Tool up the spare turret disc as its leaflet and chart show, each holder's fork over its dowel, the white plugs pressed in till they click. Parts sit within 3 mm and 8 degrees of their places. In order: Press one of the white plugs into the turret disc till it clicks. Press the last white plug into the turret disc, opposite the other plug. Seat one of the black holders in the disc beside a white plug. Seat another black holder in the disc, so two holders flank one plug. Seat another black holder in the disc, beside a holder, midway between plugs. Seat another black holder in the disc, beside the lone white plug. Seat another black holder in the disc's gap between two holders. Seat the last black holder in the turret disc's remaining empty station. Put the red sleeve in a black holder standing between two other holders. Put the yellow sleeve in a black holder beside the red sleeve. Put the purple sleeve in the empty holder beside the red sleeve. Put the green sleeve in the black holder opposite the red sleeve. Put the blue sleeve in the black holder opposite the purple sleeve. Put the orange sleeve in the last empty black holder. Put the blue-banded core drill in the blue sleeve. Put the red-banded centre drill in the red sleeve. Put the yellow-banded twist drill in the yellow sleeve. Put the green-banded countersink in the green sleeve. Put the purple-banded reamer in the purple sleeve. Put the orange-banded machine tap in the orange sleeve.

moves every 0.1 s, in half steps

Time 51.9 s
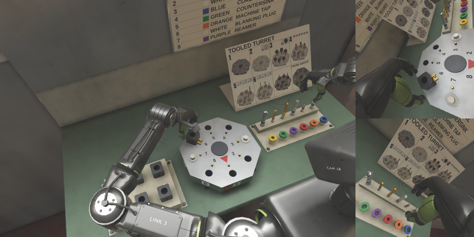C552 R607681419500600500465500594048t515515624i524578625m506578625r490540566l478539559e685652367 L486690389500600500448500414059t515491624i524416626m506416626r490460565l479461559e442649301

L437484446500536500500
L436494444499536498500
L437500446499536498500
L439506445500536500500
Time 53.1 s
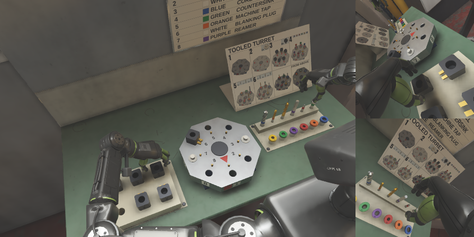C552 R607681419500600500465500594048t515515624i524578625m506578625r490540566l478539559e685652366 L455709362500600500406500465059t515491624i524416626m506416626r490459566l479461560e440657284

L501534497
L501520497
hold
L502500499
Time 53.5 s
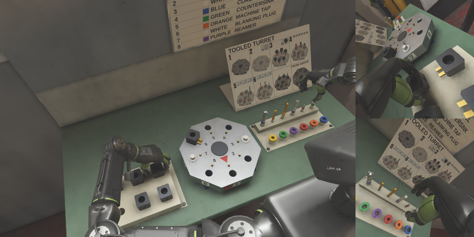C552 R607681419500600500465500594048t515515624i524578625m506578625r490540566l478539559e685652366 L455714362500600500406500465059t515491624i524416626m506416626r490459566l479461560e440658284

hold
hold
Lt500495500i500505500m500505500
hold
Lt500495500i500505500m500505500
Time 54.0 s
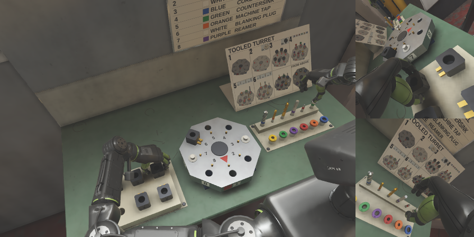C552 R607681419500600500465500594048t515515624i524578625m506578625r490540566l478539559e685652366 L455714362500600500406500465051t515487624i524421626m506420626r490459566l479461560e440658284

Lt500496500i500505500m500506500
Lt500496500i500505500m500506500
Lt500496500i500505500m500502500
Lt500496500i500500499m500500499
Lt500501500i500501500m500502499
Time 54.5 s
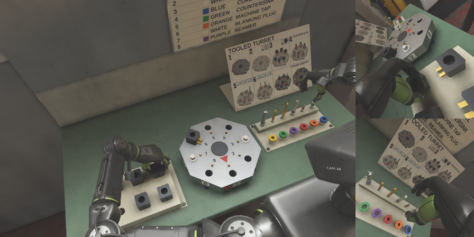C552 R607681419500600500465500594048t515515624i524578625m506578625r490540566l478539559e685652366 L455714362500600500406500465044t515483625i524423625m506423626r490459566l479461560e440658284

Lt500490498i499506499m500507498r500500499l500500499
Lt501480496i499513498m500513497r500500497l501500497
L501496497t502472493i498516497m500516496
L501486497r500500497
L499470498t502472492i498516497m500515495r500500497l501500497
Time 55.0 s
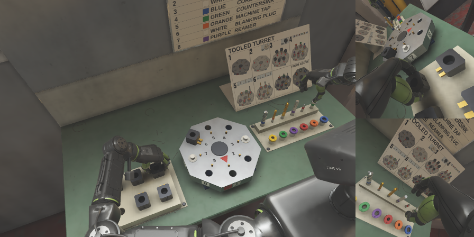C552 R607681419500600500465500594048t515515624i524578625m506578625r490540566l478539559e685652366 L455714362500600500406500465040t515481624i523426625m506425625r490460563l479461557e440658284

L499446498e498480496
L503428496r500500497
L511416495500504500500m499516495r500499497l500500498
L524420495500512500500
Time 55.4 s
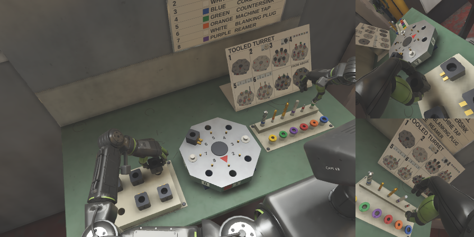C552 R607681419500600500465500594048t515515624i524578625m506578625r490540566l478539559e685652366 L456701362500600500406500466040t515481624i523426626m506426625r490460559l479461554e439654283

L546438494500522500500
L565456492500530500500t503471492m500515495r500499498l500499498
L576468489500536500500
L580476487500538500500
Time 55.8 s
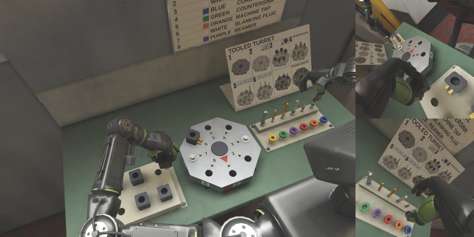C552 R607681419500600500465500594048t515515624i524578625m506578625r490540566l478539559e685652367 L469692360500600500401500487040t515481624i523426626m506426625r490458557l479460552e440653288

L581484489500538500500i499515497r499499499l500499499e504494536
L581488489500538500500e506494541
L580492487500538500500e508498545
L580492487500536500500e510498550
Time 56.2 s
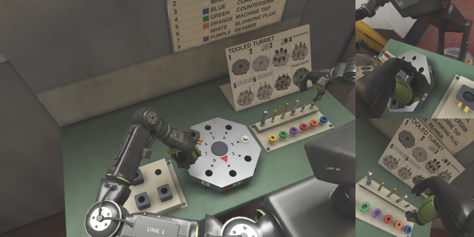C552 R607681419500600500465500594048t515515624i524578625m506578625r490540566l478539559e685652367 L486690358500600500401500517040t515481624i524426626m506426625r490458556l478459551e441652296

L580492487500536500500
L578496488499534498500
L566506489499524498500
L547516491500512500500
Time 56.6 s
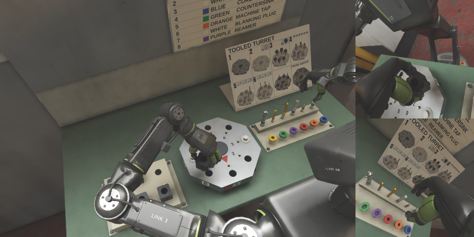C552 R607681419500600500465500594048t515515624i524578625m506578625r490540566l478539559e685653367 L503691356500600500408500540040t515481624i524426626m506426625r490458556l478459551e444653307

L523518493502504499500
L506516495
L500506496
L499498498500500500500
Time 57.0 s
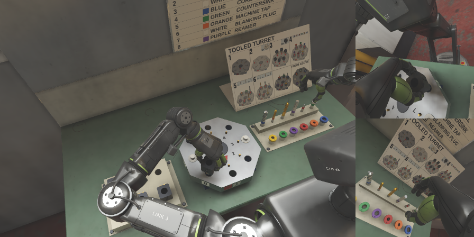C552 R607681419500600500465500594048t515515624i524578625m506578625r490540566l478539559e685653367 L506695356500600501409500541040t515481624i524426626m506426625r490458556l478459551e444655308

hold
hold
L501498497
L501502497
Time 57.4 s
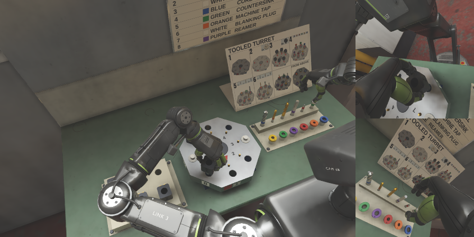C552 R607681419500600500465500594048t515515624i524578625m506578625r490540566l478539559e685653367 L506696356500600500409500541040t515481624i524426626m506426625r490458556l478459551e444655308

L501508497
L501514497
L501520497
L499524498
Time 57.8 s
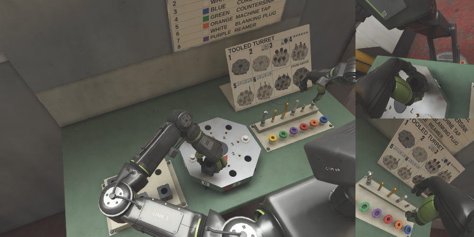C552 R607681419500600500465500594048t515515624i524578625m506578625r490540566l478539559e685653367 L506700356500600500409500541040t515481624i524426626m506426625r490458556l478459551e445657308

L499526498
L501522497e502508499
L501516497e500500500
L501510497
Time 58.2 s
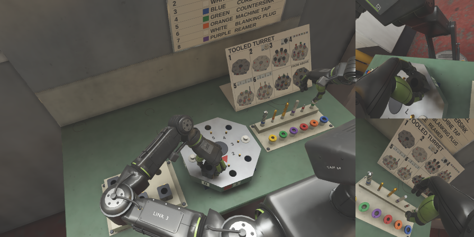C552 R607681419500600500465500594048t515515624i524578625m506578625r490540566l478539559e685652366 L506706356500600500409500542040t515481624i524426626m506426625r490458556l478459551e445659308

L501504497
L501496497
hold
hold
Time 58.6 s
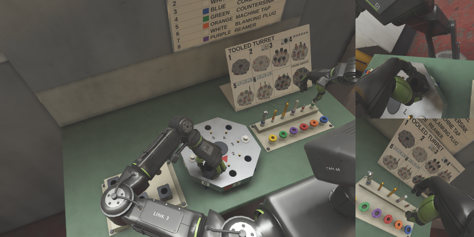C552 R607681419500600500465500594048t515515624i524578625m506578625r490540566l478539559e685652367 L506707356500600500409500541040t515481624i524426626m506426625r490458556l478459551e445659308

L499498498t501478495i499511498m499511497l500499500
Lt500492499i500504499m500504499l500499500
L501496497t500501500i500499500m500499500l500501500
Lt500503500i500497500m500497500l500501500
Lt500505500i500495500m500495500
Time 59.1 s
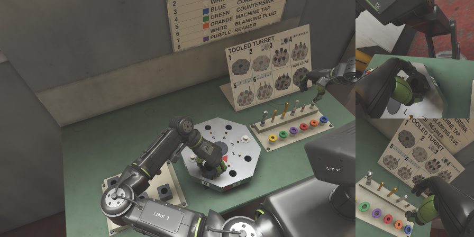C552 R607681419500600500465500594048t515515624i524578625m506578625r490540566l478539559e685653367 L506707356500600500409500541045t515484625i524424626m506424626r490457556l478459551e445659308

L499496498t500509500i500489500m500489500r500501502l501501504
L498488496t500507500i500492500m500493500r500502506l501501503
L498476496t500504500i500496500r500500505l501501506
L498458496r500501503
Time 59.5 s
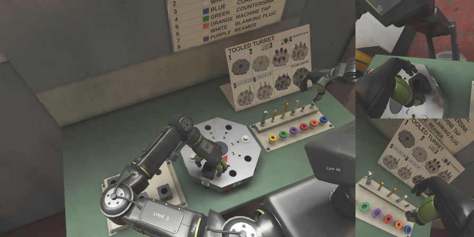C552 R607681419500600500465500594048t515515624i524578625m506578625r490540566l478539559e685653367 L506703356500600500409500541061t515491625i524416626m506416626r490459561l478461556e445658308

L496444495500498500500t500499500r500500502l501500504
L482444491500492500500r500500502
L468454484500486500500r500500502
L452468478500478500500r500500502l500500501
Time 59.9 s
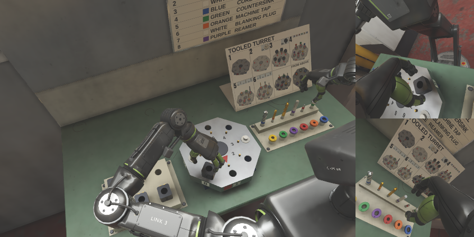C552 R607681419500600500465500594048t515515624i524578625m506578625r490540566l478539559e685653367 L501692354500600501406500534060t515491625i524416626m506416626r490459564l479461559e443654304

L442482474500470500500r500500502e481488427
L438494471499466498500r500500502e483492417
L435502471499464498500r500501501e489492419
L434508471498464501500r500501501
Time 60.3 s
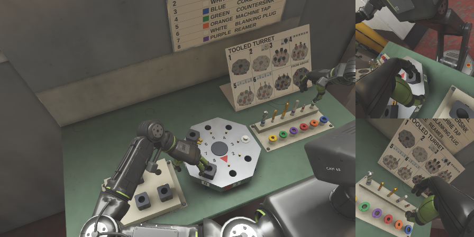C552 R607681419500600500465500594048t515515624i524578625m506578625r490540566l478539559e685652366 L487692348501600500400501508060t515491625i524416626m506416626r490459566l478461559e440652286

L434510471501466502500
L436516472500466500500
L439520473500464500500
L442526474500466500500
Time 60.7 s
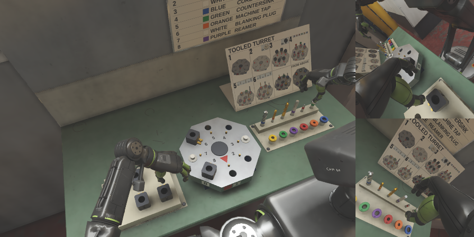C552 R607681419500600500465500594048t515515624i524578625m506578625r490540566l478539559e685652367 L473696342500600500402501481060t515491625i524416626m506416626r490460566l478461559e440652269

L447536476500468500500
L460548481500476500500
L474556488501484502500
L488556493501492502500
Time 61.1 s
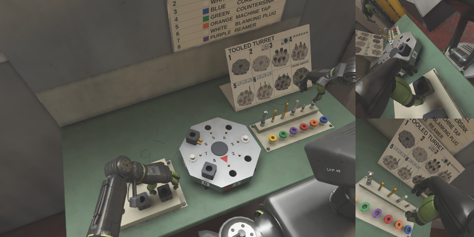C552 R607681419500600500465500594048t515515624i524578625m506578625r490540566l478539559e685652367 L465707339500600500406500465060t515491625i524416626m506416626r490460566l478461559e442652260

L496548497
L502534499500500500500
L502520499
hold
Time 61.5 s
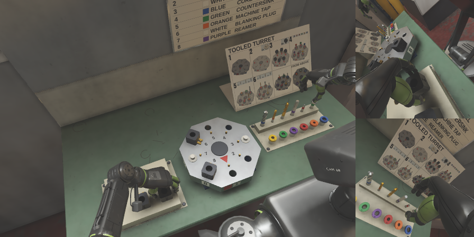C552 R607681419500600500465500594048t515515624i524578625m506578625r490540566l478539559e685652367 L464715339500600500406500465060t515491625i524416626m506416626r490460566l478461559e442653261

hold
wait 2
Lt500496500i500504500m500505500
hold
Lt500496500m500505500
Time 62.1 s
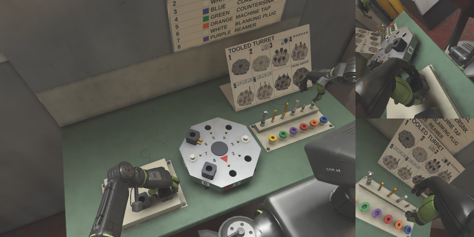C552 R607681419500600500465500594048t515515624i524578625m506578625r490540566l478539559e685652367 L464714339500600500406500465054t515488625i524419626m506419626r490460566l478461559e442653261

Lt500496500i500505500m500506500
Lt500496500i500506500m500506500
Lt500496500m500506500
Lt500496500i500507500m500506500
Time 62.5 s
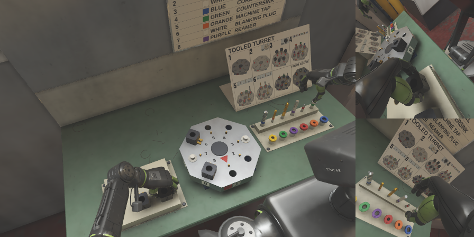C552 R607681419500600500465500594048t515515624i524578625m506578625r490540566l478539559e685652367 L464714339500600500406500465044t515484625i524425626m506425626r490460566l478461559e442653261

Lt500501500i500507500m500501500
Lt500495499i499504499m500504498
Lt501483497i499508498m500508497r500500498l501500498
Lt502472494i498512497m500513496r500500497
L501498497t502470492i498514496m500514495l501500497
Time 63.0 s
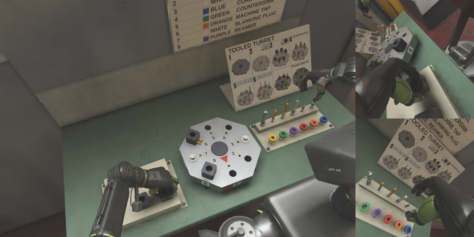C552 R607681419500600500465500594048t515515624i524578625m506578625r490540566l478539559e685652367 L464714339500600500406500465041t515483624i524427626m506427625r490460564l479461558e442653261

L501496497t502470492i498515496m499516495r500500497
L501488497r500500497l501500498
L501474497l500500498
L502450499r500500497l500500498
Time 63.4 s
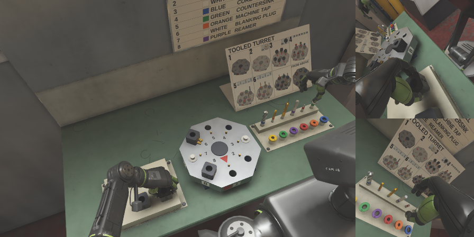C552 R607681419500600500465500594048t515515624i524578625m506578625r490540566l478539559e685652367 L464713338500600500406500465040t515482624i523427625m506427625r490460561l479461555e442653260

L504430498
L508420498r500499497l500499498
L516420501
L535430508
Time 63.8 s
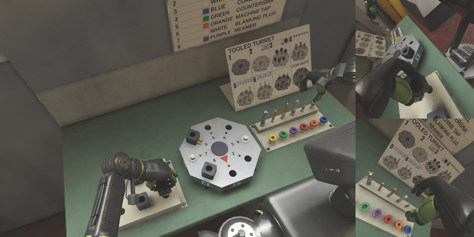C552 R607681418500600500465500594048t515515624i524578625m506578625r490540566l478539559e685652367 L466697339500600501406501465040t515482624i523427625m506427625r490460558l478460553e442651259

L555440514r500499498l500499498
L576450517
L592460521e489496543
L599470522r500498499e490496553
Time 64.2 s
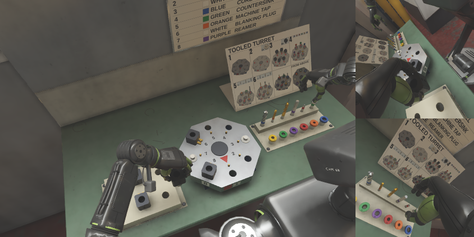C552 R607681419500600500465500594048t515515624i524578625m506578625r490540566l478539559e685652367 L481687343500600500406500465040t515482624i523427625m506427625r490459556l478459551e441651266

L601476523e490496564
L603484522e493498574
L604488524e497496583
L604492524500498500500e506494592
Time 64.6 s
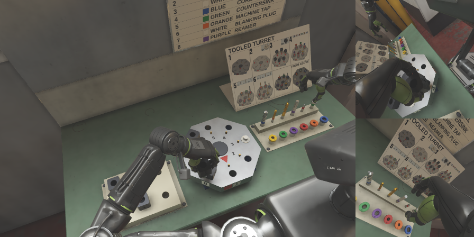C552 R607681419500600500465500594048t515515624i524578625m506578625r490540566l478539559e685652367 L504685349500600500406500465040t515482624i523427625m506427625r490457556l478459551e439650283

L601498523e509494595
L591510519e515500588
L576522517502500499500e518504577
L552532511e513508551
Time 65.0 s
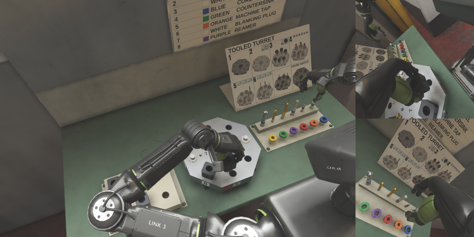C552 R607681419500600500465500594048t515515624i524578625m506578625r490540566l478539559e685652367 L524688354500600499406500465040t515482624i523427625m506427625r490457556l478459551e442650302

L529536504
L511530499
L501518497
L499504498
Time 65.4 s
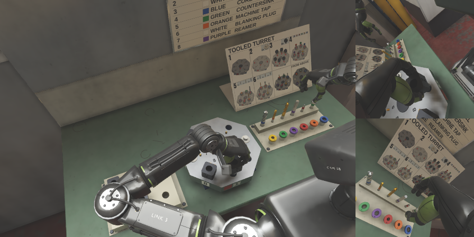C552 R607681419500600500465500594048t515515624i524578625m506578625r490540566l478539559e685652367 L528695355500600500406500465040t515482624i523427625m506427625r490457556l478459551e443653306

hold
hold
L501498497
L502502499500502500500
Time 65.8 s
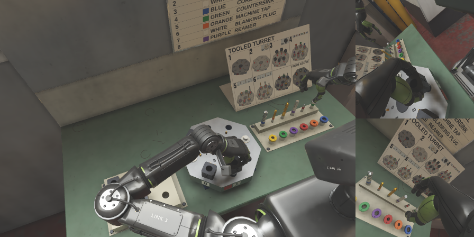C552 R607681419500600500465500594048t515515624i524578625m506578625r490540566l478539559e685652367 L528696355500600500406500465040t515482624i523427625m506427625r490457556l478459551e443653306

L501510497
L501514497
L501520497
L499524498
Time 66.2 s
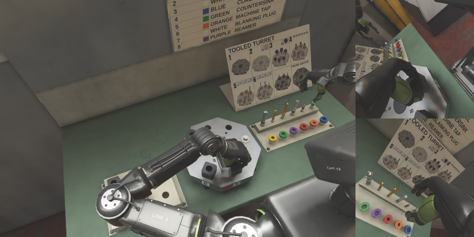C552 R607681419500600500465500594048t515515624i524578625m506578625r490540566l478539559e685652367 L528700355500600500406500466040t515482624i523427625m506427625r490457556l478459551e444655306

L499524498
L499522498
L500516496
L501510497
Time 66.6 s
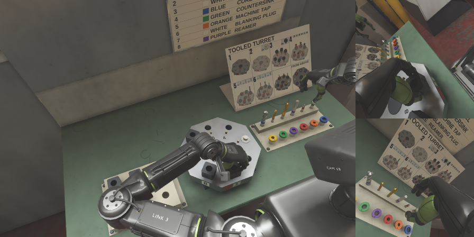C552 R607681419500600500465500594048t515515624i524578625m506578625r490540566l478539559e685652367 L528706355500600500406500466040t515482624i523427625m506427625r490457556l478459551e444658306

L501504497
hold
L499496498
L499496498
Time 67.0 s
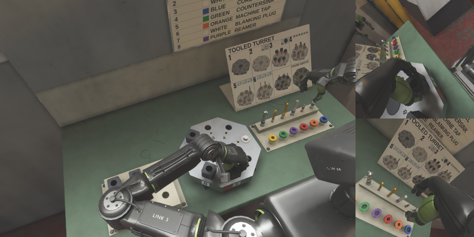C552 R607681419500600500465500594048t515515624i524578625m506578625r490540566l478539559e685652367 L528707355500600500406500466040t515482624i523427625m506427625r490457556l478459551e444659306

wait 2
L499498498t500484497i500508499m500508498
Lt499500500i500501500m500501500
Lt500502500i500498500m500498500
Lt500504500i499496500m500496500
Lt500509500i500489500m500489500r500501502l500501501
L498496496r500503503l501503503
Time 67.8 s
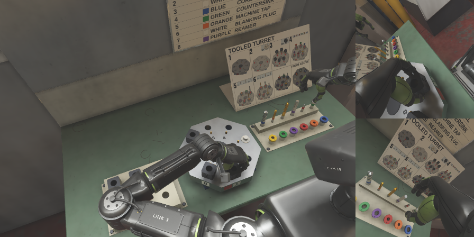C552 R607681419500600500465500594048t515515624i524578625m506578625r490540566l478539559e685652367 L528707355500600500406500466050t515487625i523422626m506422626r490457556l478459551e444659306

L500488496t500504500i500494500m500493500r500502506l501502505
L500476496m500499500r500501504
L499462498t500498500
L494452496r500499504l500500502
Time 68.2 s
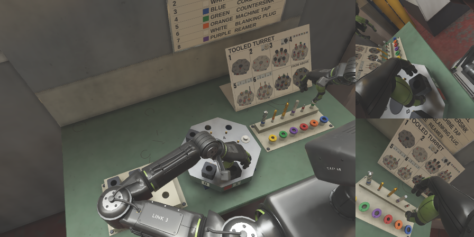C552 R607681419500600500465500594048t515515624i524578625m506578625r490540566l478539559e685652367 L528702355500600500406500466060t515491625i523416626m506416626r490459561l479461556e444657306

L479458492e490474478
L460470485r500500502l500500502
L435486479r500500502l500500502
L415496474r500501501
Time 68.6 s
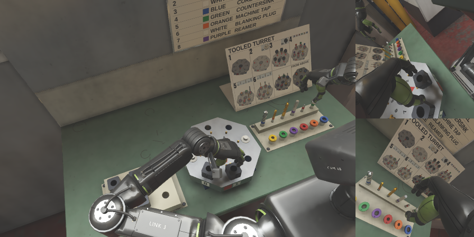C552 R607681419500600500465500594048t515515624i524578625m506578625r490540566l478539559e685652367 L520696353500600500406500466059t515490625i523416626m506416626r490459565l478461558e441653296

L404502470l500500502
L400504470500500500500
L401504471
L401504471
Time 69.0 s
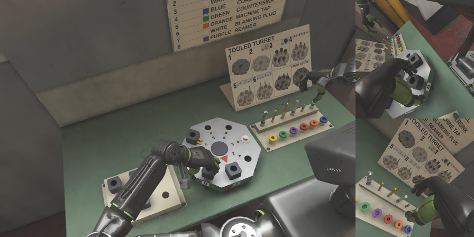C552 R607681419500600500465500594048t515515624i524578625m506578625r490540566l478539559e685652367 L498697346501600501406501465059t515490625i523416626m506416626r490460566l478461560e439653275

L401502473
L403504472
L402504471
L400504470
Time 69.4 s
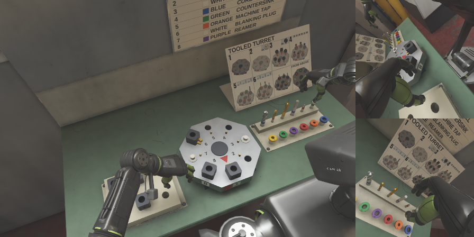C552 R607681419500600500465500594048t515515624i524578625m506578625r490540566l478539559e685652367 L476698340500600500406501465059t515490625i523416626m506416626r490460566l478461560e442651261

L401504471
L403504472
L408510472
L417520474
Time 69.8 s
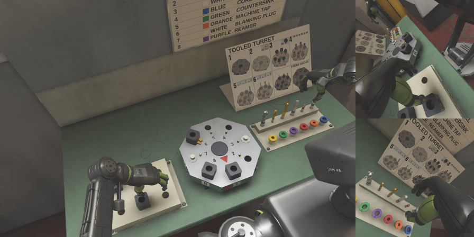C552 R607681419500600500465500594048t515515624i524578625m506578625r490540566l478539559e685652367 L454699334500600501406501465059t515490625i523416626m506416626r490460566l478461560e443650256

L441534481
L464542488
L484548494
L497546499500498500500
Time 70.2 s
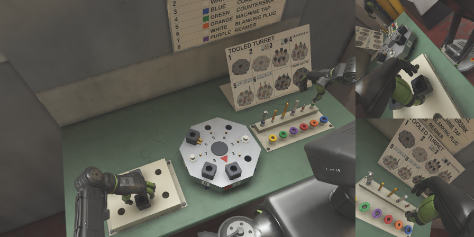C552 R607681419500600500465500594048t515515624i524578625m506578625r490540566l478539559e685652367 L444709331500600500406500466059t515490625i523416626m506416626r490460566l478461560e443651257

L504534500
L504520498
hold
hold
